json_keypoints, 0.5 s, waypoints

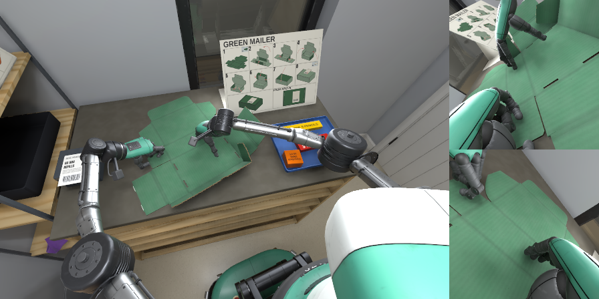R 617 65 23, -8 -3 -100, 96 28 -9, 96, tips 15 -12 123, 21 104 125, 4 105 126, -12 107 121, -28 103 103. L 638 272 0, 5 -15 -99, -27 95 -16, 20, tips 18 -22 107, 17 -70 108, 6 -44 74, -10 -40 66, -22 -39 60. Base. Camera 175 176 679, 51 -21 -84, -38 -93 1
{"right": {"points": [626.6, 68.2, 142.3, 561.4, 48.3, 27.8, 672.3, 80.9, 17.8], "thumb": [14.9, -11.9, 123.1], "index": [20.8, 104.5, 124.6], "middle": [3.9, 105.2, 125.9], "ring": [-12.3, 107.2, 121.5], "little": [-27.7, 103.1, 103.0]}, "left": {"points": [632.3, 290.4, 118.8, 632.8, 291.1, -2.9, 643.5, 252.8, 3.6], "thumb": [18.0, -21.8, 107.0], "index": [16.8, -70.5, 108.0], "middle": [6.1, -43.8, 74.1], "ring": [-10.2, -39.9, 65.8], "little": [-21.5, -38.6, 59.5]}, "base": [0.0, 0.0, 0.000]}

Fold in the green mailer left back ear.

{"right": {"points": [630.5, 68.7, 132.6, 561.6, 47.8, 20.5, 672.0, 80.6, 6.5], "thumb": [14.8, -11.9, 123.3], "index": [21.5, 105.5, 124.7], "middle": [5.6, 111.3, 124.8], "ring": [-12.2, 107.3, 121.6], "little": [-27.8, 103.7, 102.0]}, "left": {"points": [634.5, 286.3, 121.5, 634.9, 284.1, 0.0, 645.4, 247.0, 7.0], "thumb": [17.9, -23.3, 107.8], "index": [16.6, -70.6, 108.0], "middle": [6.1, -43.6, 73.7], "ring": [-10.3, -40.1, 65.9], "little": [-21.3, -38.6, 59.6]}}
